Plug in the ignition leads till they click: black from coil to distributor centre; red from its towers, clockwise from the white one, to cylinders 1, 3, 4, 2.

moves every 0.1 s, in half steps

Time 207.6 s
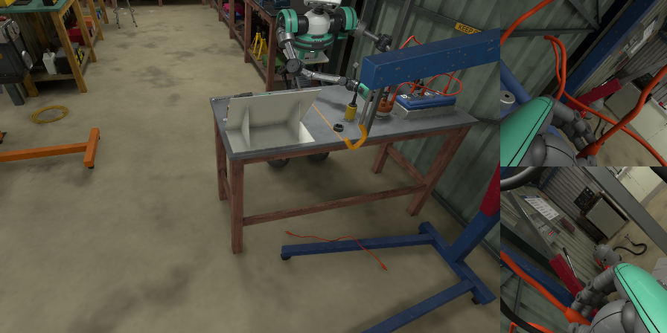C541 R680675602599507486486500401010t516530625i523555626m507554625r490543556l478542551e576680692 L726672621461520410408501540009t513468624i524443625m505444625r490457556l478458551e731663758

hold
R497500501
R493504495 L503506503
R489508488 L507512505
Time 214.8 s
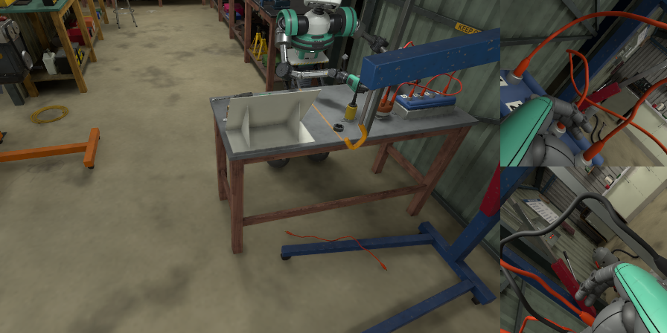C541 R665665614599507485485499401043t516517624i524574626m507575625r490540561l478540555e560689698 L726672640460517410409505541043t515482625i525425626m507425626r490459561l478460555e730671777

R456426595i500503500r500500502l501499504e453522524 L487460593r500501505l500500503e494494591
R459434600r500500502l500500502e459522526 L487460593498500499500i499499500e494480591
R459448606500500500500r500500502e462524531 L484462590502498501500e493470587
R463472601r500500502l500500501 L484462583504498501500r500500501l500500501
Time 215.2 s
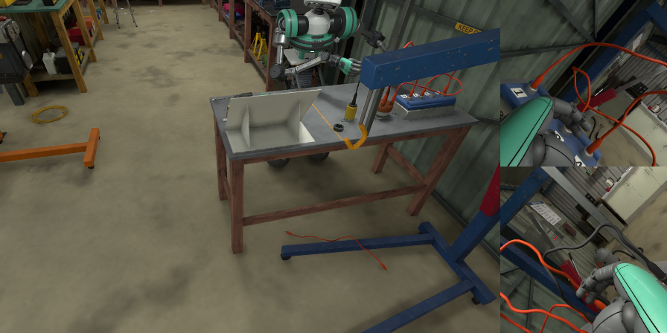C541 R657652635599508485485499401046t515516624i524577626m507577626r490540564l479539559e551695704 L723664660460516410409506541046t515484624i524423626m507423626r490460565l478460558e729667796

R472514575r500500502 L485466573505498504500
R484548539 L489472562505498504500
R496558505 L491480550503498503500l501501501
R503550486 L493486538503498503500
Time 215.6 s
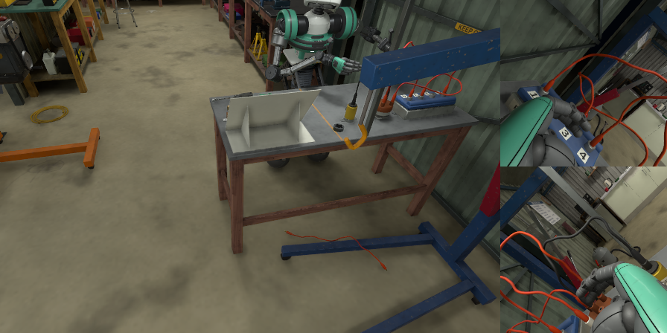C541 R652659645599507485485499401046t515516624i524577626m507577626r490540566l479539560e546700713 L720658674461519410408503540046t515484624i524422626m507423626r490460566l478460559e725665809

R503528486 L499494521
hold
hold
L500500500
B500499500
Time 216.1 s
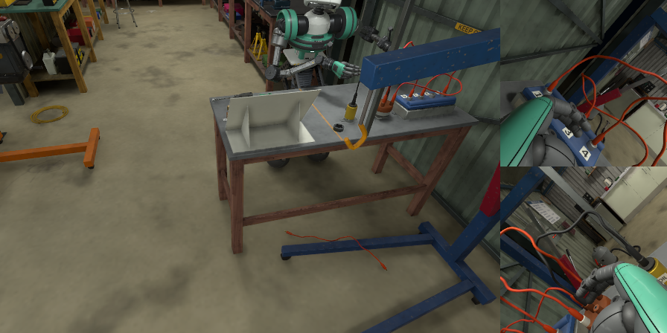C541 R653662643599507485485499401046t515516624i524577626m507577626r490540566l479539560e546701714 L720657676461519410408502540046t515484624i524422626m507423626r490460566l479461559e724665812

R500500500 B499497501
B499495501
B498492501
B498490502
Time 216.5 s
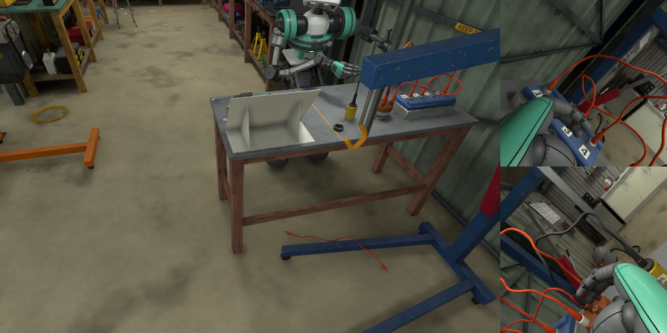C541 R651662643599507485485499401046t515516624i524577626m507577626r490540566l479539560e544701714 L718657676462519410408502539046t515484624i524422626m507423626r490460566l479461559e722665812

B497487503
B497485503
B496482503
B496480504
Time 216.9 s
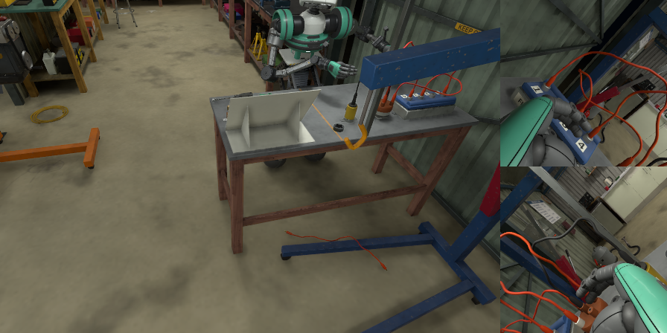C541 R646662643599507486486499401046t515516624i524577626m507577626r490540566l479539560e538701713 L713657677462519409408502539046t515484624i524422626m507423626r490460566l479461559e715665813

B496478505
B495476505
B494473505
B494470506
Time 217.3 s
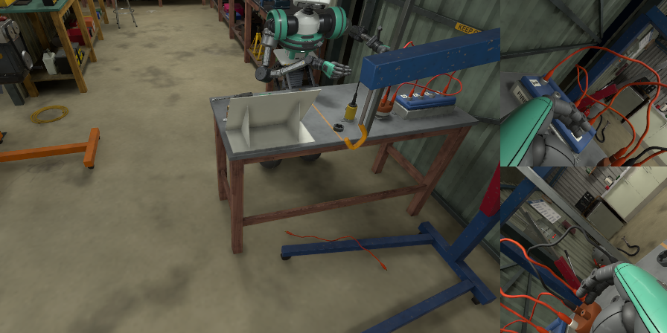C541 R638662643599508488488499401046t515516624i524577626m507577626r490540566l479539560e528701711 L704657678464519409407501537046t515484624i524422626m507423626r490460566l479461559e704665814

B493468506
B493466506
B493464507
B492462508
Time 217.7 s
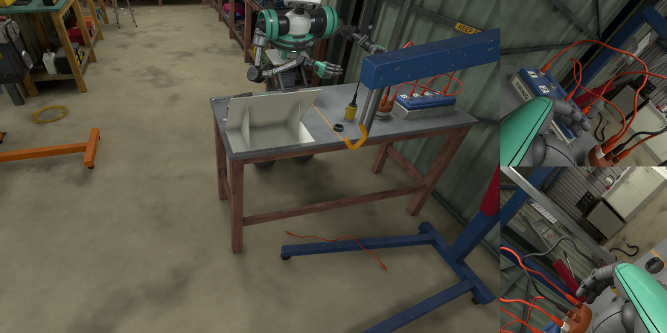C541 R625662643599507490490499401046t515516624i524577626m507577626r490540566l479539560e515701709 L691657679465519408407502535046t515484624i524422626m507423626r490460566l479461559e688665815

B491460508
B491458508
B491456509
B491455509
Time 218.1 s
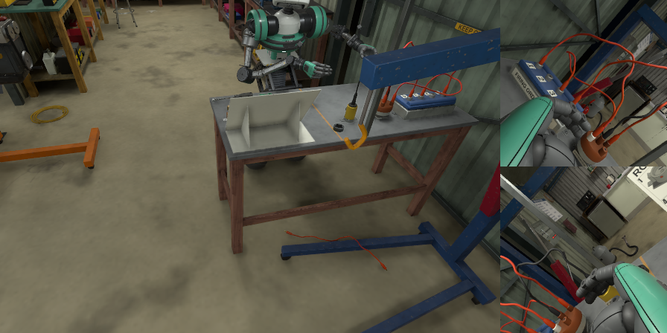C541 R611662643599507492492499400046t515516624i524577626m507577626r490540566l479539560e499701706 L675657680468519407406502533046t515484624i524422626m507423626r490460566l479461559e669665816

B490453509
B490451510
B490449510
B489447510
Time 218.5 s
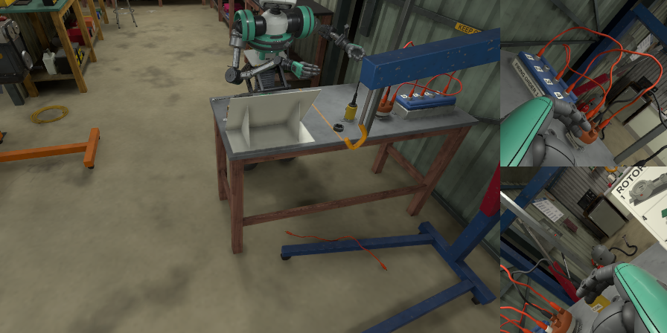C541 R593662642600507495495499400046t515516624i524577626m507577626r490540566l479539560e480701701 L657657681470519406405502530046t515484624i524422626m507423626r490460566l479461559e647665816

B489446511
B489445511
B489444511
B488442511
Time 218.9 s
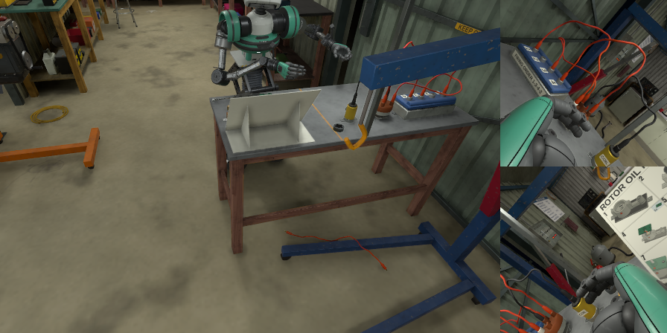C541 R574662640600507498498499400046t515516624i524577626m507577626r490540566l479539560e458701696 L636657681473519406404502527046t515484624i524422626m507423626r490460566l479461559e622665816

B488441512
B487440512
B487439512
B487438512
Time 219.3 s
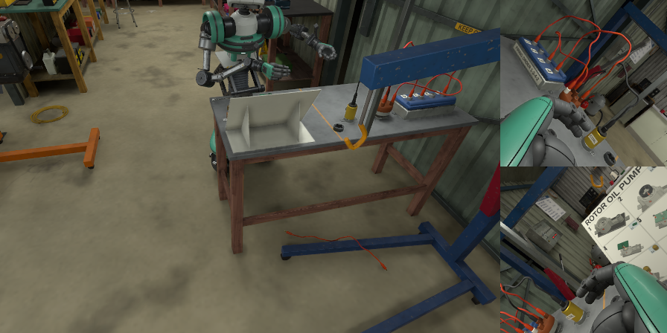C541 R552662637600507502502499400046t515516624i524577626m507577626r490540566l479539560e435701689 L613657681477519405403502524046t515484624i524422626m507423626r490460566l479461559e594665815

B488437512
B488437513
B487436513
B487436513
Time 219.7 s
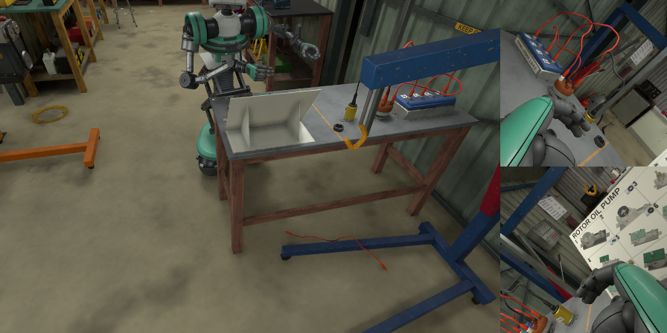C541 R530662633600507505505500400046t515516624i524577626m507577626r490540566l479539560e411701681 L589657679480519404402502520046t515484624i524422626m507423626r490460566l479461559e565665813

B487435512
B487435513
B486434513
B487434513
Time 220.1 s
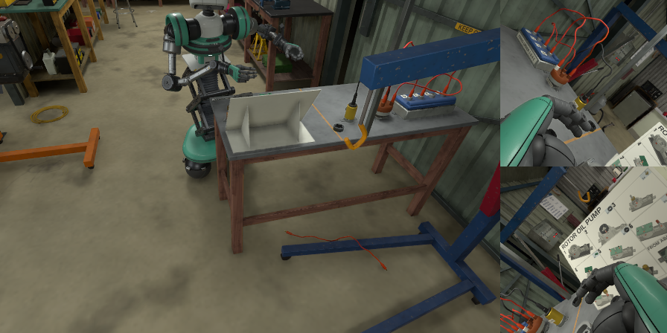C541 R507662629599507509509499400046t515516624i524577626m507577626r490540566l479539560e386701672 L564657677484519403401502516046t515484624i524422626m507423626r490460566l479461559e536665810

B487435513
B487435513
B486435513
B487435513
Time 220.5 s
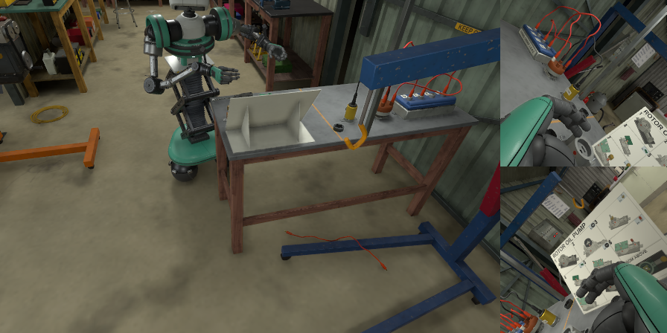C541 R485662623599507513513499401046t515516624i524577626m507577626r490540566l479539560e362701662 L540657673488519403401502513046t515484624i524422626m507423626r490460566l479461559e506665805

B487435513
B487436512
B487437512
B487437512
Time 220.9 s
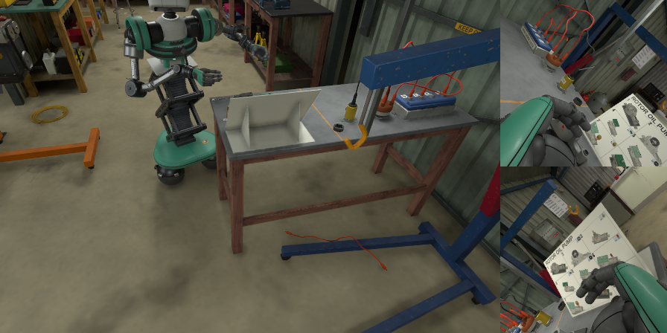C541 R463662617598507517517499401046t515516624i524577626m507577626r490540566l479539560e339701651 L516657669491519402400502509046t515484624i524422626m507423626r490460566l479461559e477665799

B487438513
B487439512
B488440512
B488440512
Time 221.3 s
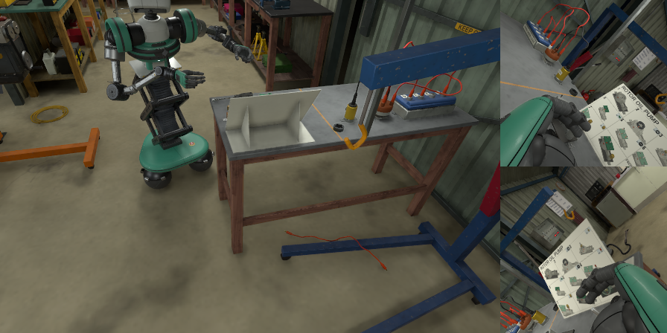C541 R442662611598507520520499402046t515516624i524577626m507577626r490540566l479539560e317701640 L493657664495519402400502505046t515484624i524422626m507423626r490460566l479461559e450665793

B488441512
B488443511
B489445511
B489446510
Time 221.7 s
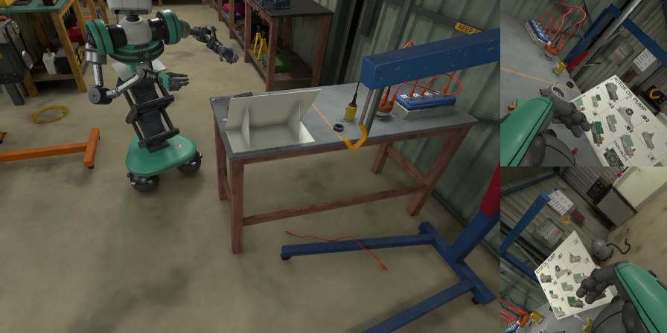C541 R422662603597507524524499403046t515516624i524577626m507577626r490540566l479539560e297701628 L472657659498519402400502502046t515484624i524422626m507423626r490460566l479461559e424665786

B489447510
B489448510
B490450510
B490452510
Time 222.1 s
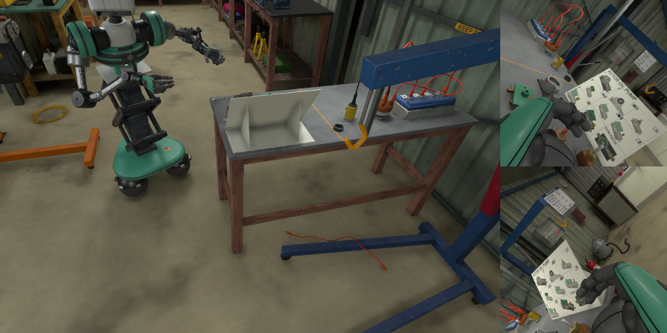C541 R405662596596507526527499404046t515516624i524577626m507577626r490540566l479539560e279701618 L453657654501519402400502499046t515484624i524422626m507423626r490460566l479461559e402665779

B491454509
B491455509
B491457508
B491459508
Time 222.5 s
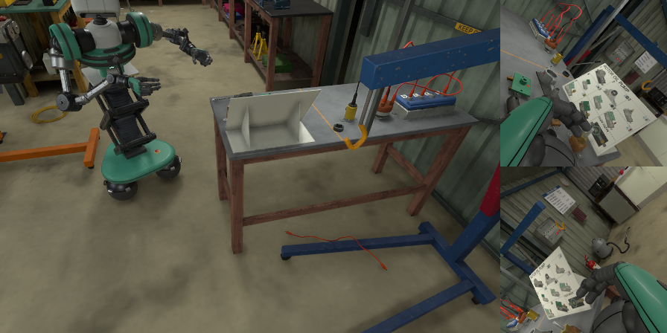C541 R391662590595507529529499404046t515516624i524577626m507577626r490540566l479539560e263701608 L437657648504519402400502496046t515484624i524422626m507423626r490460566l479461559e382665773

B492462508
B493464508
B493466507
B493467506
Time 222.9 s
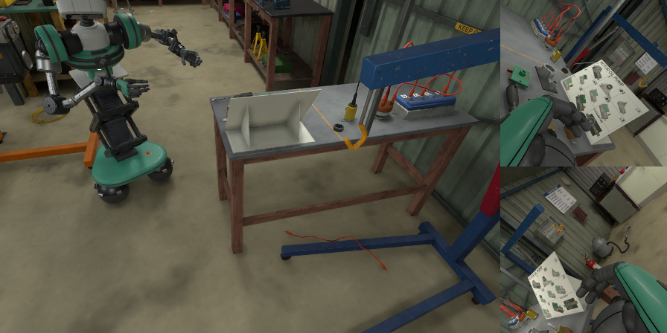C541 R379662585595507531531499405046t515516624i524577626m507577626r490540566l479539560e251701600 L424657644506519402400502494046t515484624i524422626m507423626r490460566l479461559e366665767

B494470506
B494472505
B494474505
B495477504
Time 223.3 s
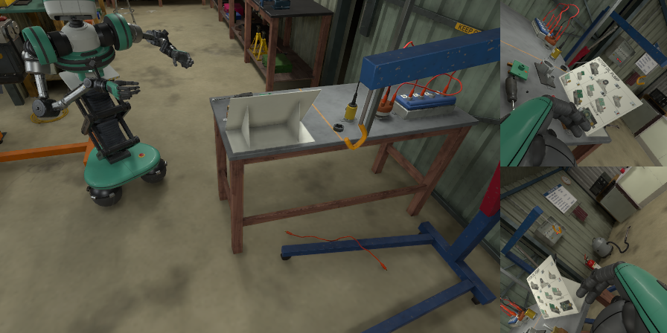C541 R369662580594507533533499406046t515516624i524577626m507577626r490540566l479539560e242701593 L413657640508519402400502492046t515484624i524422626m507423626r490460566l479461559e354665762

B496479504
B496482504
B497484504
B497487503
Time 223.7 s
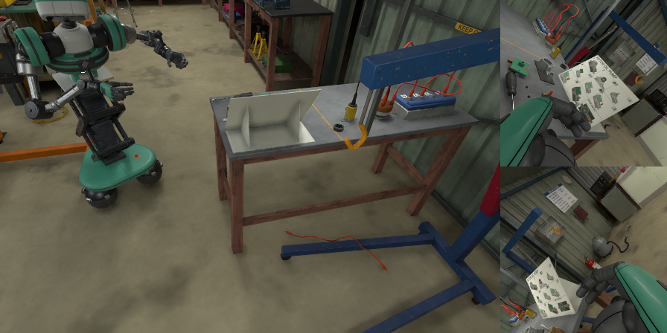C541 R363662577594507534534499406046t515516624i524577626m507577626r490540566l479539560e236701588 L407657638509519402400502491046t515484624i524422626m507423626r490460566l479461559e346665759

B498489502
B498491501
B499493501
hold
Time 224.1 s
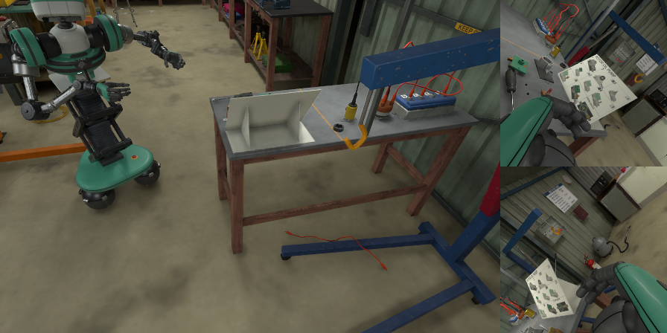C541 R360662575594507534534499406046t515516624i524577626m507577626r490540566l479539560e233701586 L403657636509519402400502491046t515484624i524422626m507423626r490460566l479461559e342665757

hold
hold
hold
hold
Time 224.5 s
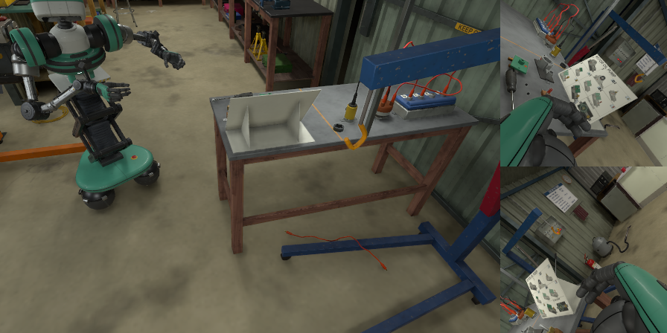C541 R361662576594507534534499406046t515516624i524577626m507577626r490540566l479539560e233701586 L404657636509519402400501491046t515484624i524422626m507423626r490460566l479461559e342665757

hold
R489526490497502508500t500503500i500497500m500497500 L497528508508500501500
R480554478494504517500t500508499i500496499m500496499l500500499 L497560516516500501500
R470578470492506523500t500502500i500498500m500498500l501500500 L492586523523500502500e478492516
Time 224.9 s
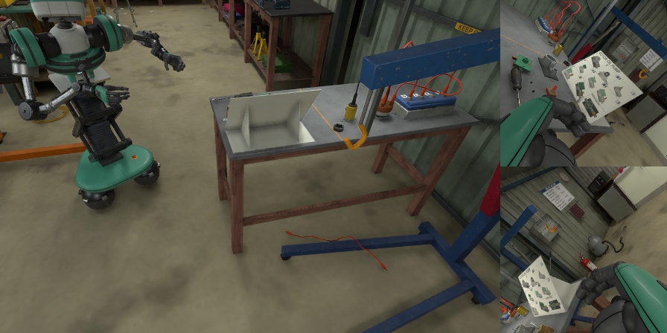C541 R358668573594514533533500406041t515519624i524575625m507575625r490540566l479539560e229701585 L403663638509525404400502491046t515484624i524422626m507423626r490460566l479461559e340665758

R463592466489506526500t500507499i499496500m500496499l500500499 L488600528527502501500
R459602465488506530500t500498500i500500501m499500500l500500501e444488485 L484610535531502502500
R457604464489506532500i500501500m500501500l500500501 L481612538532502505500
R455604465488504534500l501500500 L477610541532502505500e480484514
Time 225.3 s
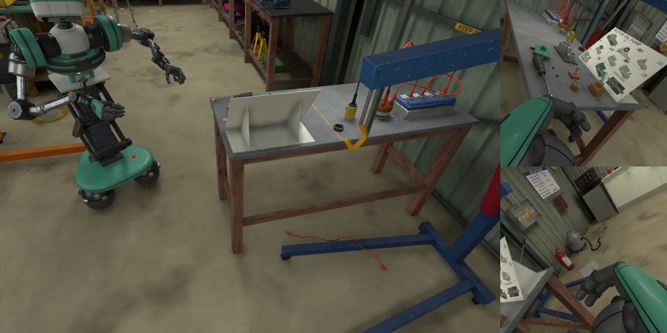C541 R350690566590535527529498404038t515521624i524574626m506574625r490540566l479539560e218698583 L400687645508545411400502492046t515484624i524422626m507423626r490460566l479461559e334663762

R452606466488502534500 L476610545532502505500e483484513
R451606466488500534500 L475608548532502505500e475496512
R448606467488500534500 L474608550532504505500e474504508
R448602467488500534500 L472606550532504505500e485498505
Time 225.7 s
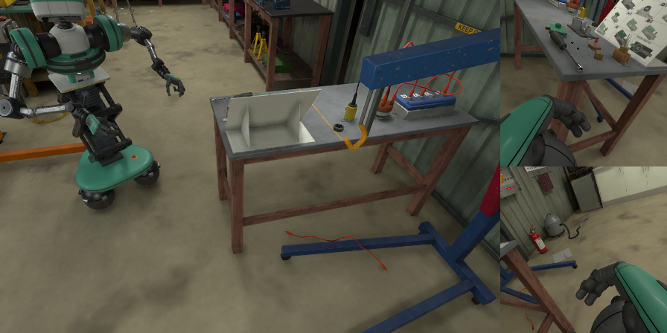C541 R338713558578558522529497404040t515519624i524575625m506575625r490540566l479539560e209694580 L395711655504564424400500494046t515484624i524422626m507423626r490460566l479461559e329662764

R448602467491500533500 L471606551532504505500
R447602464491498533500 L473604552532506507500
R445602464491498533500 L473604554532506507500e506494500
R443600463491498533500 L471604553533506507500e514498496
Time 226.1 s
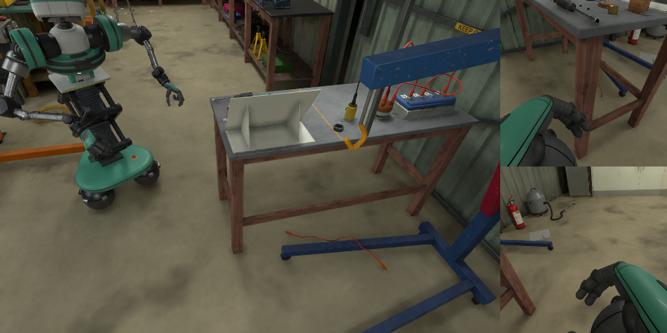C541 R326736550562577518530498405040t515519624i524575625m506575625r490540566l479539560e204691578 L389734667499580440400497498046t515484624i524422626m507423626r490460566l479461559e329661765

R441598462491498533500 L470604555533506507500e519500494
R439600462493496533500 L472604556533506507500e525506488
R439598462493496532500 L473604554532508507500e526512486
R437596461493496532500 L473604554533510509500
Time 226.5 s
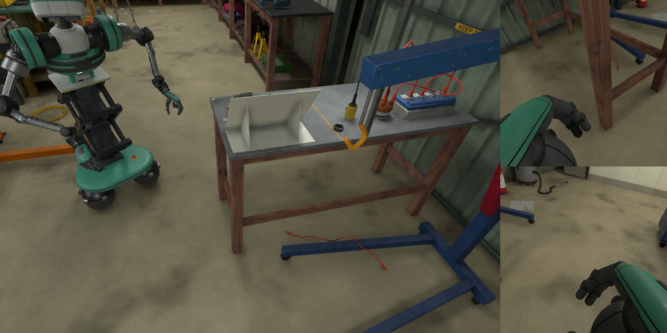C541 R312758542541590515533500406040t515519624i524575625m506575625r490540566l479539560e204690577 L382757680492592461400492501046t515484624i524422626m507423626r490460566l479461559e333663763

R435596461493496532500 L472604556533510509500
R434592460493496532500e517500495 L474602557533510509500
R433592462493496532500e523502495 L471602558535510510500
R429592460495496532500e527506497 L471600558536512513500
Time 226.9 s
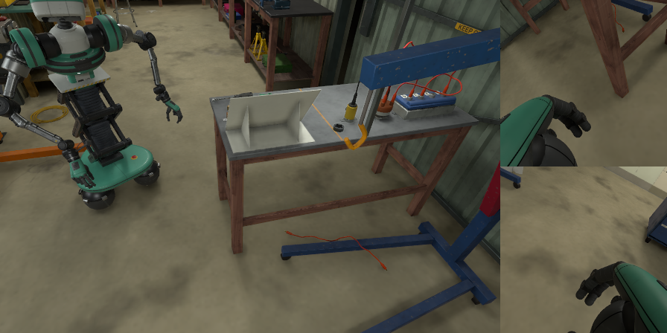C541 R297778534519597511536504407040t515519624i524575625m506575625r490540566l479539560e207690576 L376780693484598485401484506046t515484624i524422626m507423626r490460566l479461559e337670758

R428592462494494534500e532510499 L469602559535514514500
R426588464494492534500 L469600559537514515500
R423584465496490535500 L468596561536514517500
R428574471499488534500 L469584559535514516500
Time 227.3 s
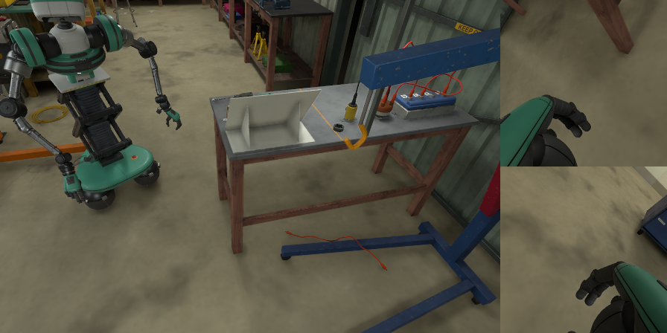C541 R280798526494599509539511409040t515519624i524575625m506575625r490540566l479539560e215693576 L369802707473595514405471510046t515484624i524422626m507423626r490460566l479461559e337681750

R435564475498488531500 L471572553531514515500
R445552481500490525500 L476556545525512513500
R456538487499490521500 L482542534519510511500
R475518493500494513500 L489522519513506506500
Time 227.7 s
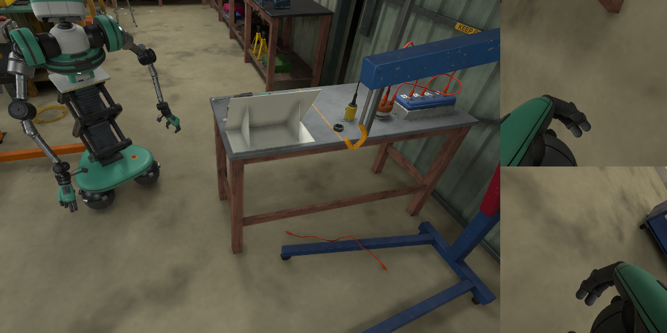C541 R267809522474596508544519412040t515519624i524575625m506575625r490540566l479539560e225695577 L364815717466588534409460512046t515484624i524422626m507423626r490460566l479461559e336689742

R492506499 L495506507
R498500499
hold
R500500500
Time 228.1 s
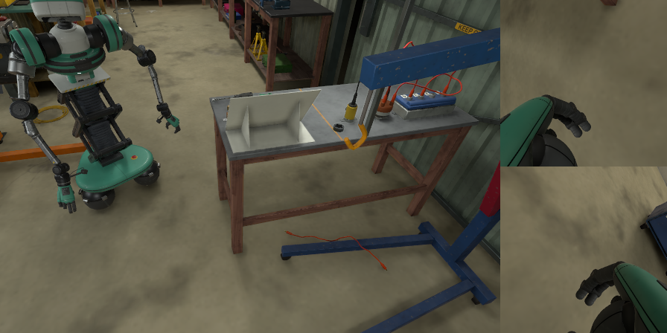C541 R266810522472596508544520413040t515519624i524575625m506575625r490540566l479539560e226695577 L363815718465586536410459512046t515484624i524422626m507423626r490460566l479461559e336690742

R499508502e501508503 L500506500
R499518502e496524505 L497518501e494518500
R499530504e488540504 L497528503e489532500
R497540501e487550502 L497538503501500503500e489542502
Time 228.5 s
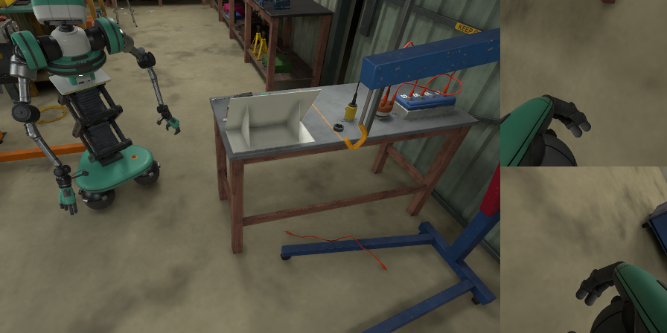C541 R265815522472596508544521413040t515519624i524575625m506575625r490540566l479539560e225700578 L363820719465586536410458512046t515484624i524422626m507423626r490460566l479461559e334694741

R498550499e493556502 L497546501e489550496
R498556499500500500500e499558504 L497552501e489554494
R500548500e491556501 L499546502e494548498
R500540500499500502500e482552498 L499542502e497544501
